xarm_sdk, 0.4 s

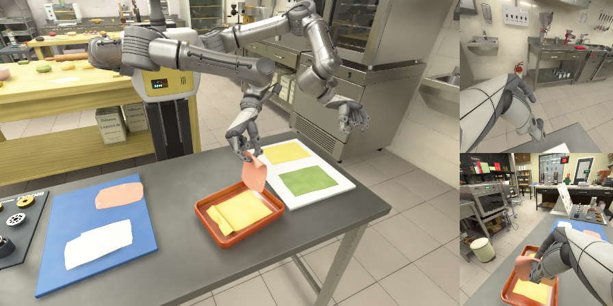R 724 97 164, 57 9 -81, 16 -99 0, 0, tips 18 42 122, 19 59 125, 7 49 68, -11 47 60. L 722 497 156, 64 -4 -76, -7 -100 0, 24, tips 15 -23 122, 17 -78 123, 7 -47 80, -11 -43 71. Base. Camera 1183 -170 550, -76 33 -57, 40 91 -1
right.set_servo_cartesian([724.2, 97.0, 164.1, -179.8, -35.6, 8.8])
right.set_gripper_position(0)
right.move_thumb(18.3, 42.5, 122.1)
right.move_index(19.0, 59.0, 124.7)
right.move_middle(7.1, 48.7, 68.1)
right.move_ring(-10.9, 46.5, 60.3)
left.set_servo_cartesian([722.1, 497.2, 156.2, 179.9, -40.2, -3.8])
left.set_gripper_position(195)
left.move_thumb(15.1, -22.8, 121.9)
left.move_index(17.1, -78.2, 123.2)
left.move_middle(6.9, -47.4, 80.1)
left.move_ring(-11.0, -43.0, 71.2)
base.move(0.0, 0.0, 0.0)

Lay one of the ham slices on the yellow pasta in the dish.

right.set_servo_cartesian([741.5, 128.4, 126.2, -179.4, -36.1, 10.1])
right.set_gripper_position(1)
right.move_thumb(19.3, 52.2, 118.3)
right.move_index(21.1, 48.1, 118.9)
right.move_middle(7.0, 48.9, 68.8)
right.move_ring(-10.9, 46.7, 60.9)
left.set_servo_cartesian([722.2, 497.2, 156.1, 179.9, -40.2, -3.9])
left.set_gripper_position(193)
left.move_thumb(15.0, -23.1, 122.7)
left.move_middle(6.9, -47.0, 79.8)
left.move_ring(-11.0, -43.0, 71.3)
base.move(-0.1, -0.1, 0.0)
